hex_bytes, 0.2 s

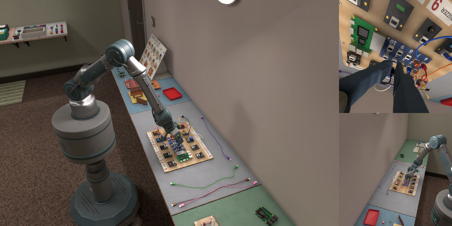R 28 1002 1116, 33 90 27, -54 -6 84, 9. Base. Camera 1063, -2 58 81, 100 3 0

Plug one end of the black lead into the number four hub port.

84580886584880E81FECE800800800
